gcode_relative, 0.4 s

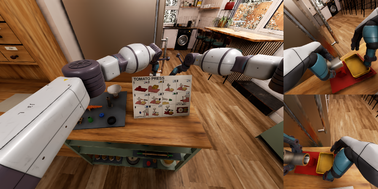R 908 -384 133, -7 59 -80, 83 -41 -37, 95, tips 21 0 153, 30 116 154, 6 116 155. L 939 -251 177, -1 0 -100, -96 28 1, 38, tips 21 -29 153, 29 -86 154, 6 -87 154. Base. Head -10 41. Camera 215 -14 594, 74 -13 -66, -17 -99 0

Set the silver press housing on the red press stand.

T2 G91 G1 X5.4 Y2.2 Z-6.0 A1.1 B1.5 C0.4 S23.0
